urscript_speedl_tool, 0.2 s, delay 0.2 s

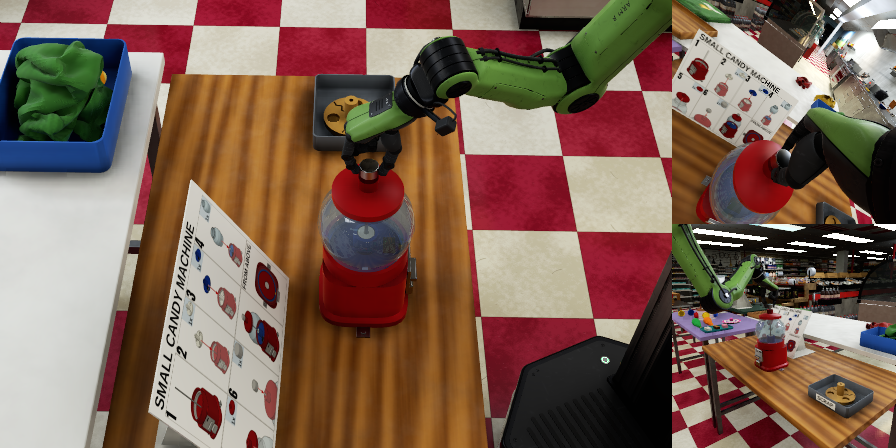R 60 1080 1012, 0 100 0, -100 0 5, 14, tips 16 27 125, 15 67 125, 6 45 62, -10 43 56. Base. Camera 1406, 1 77 64, 100 -1 0

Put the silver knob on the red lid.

speedl(in_tool([0.000, 0.000, 0.000, 0.00, 0.00, 0.00]), a=5)
rq_move(205)
set_thumb([-0.009, -0.082, 0.016])
set_index([-0.007, 0.081, 0.017])
set_middle([0.000, 0.000, 0.013])
set_ring([0.000, -0.001, 0.010])
set_base([0.000, 0.000, 0.00])
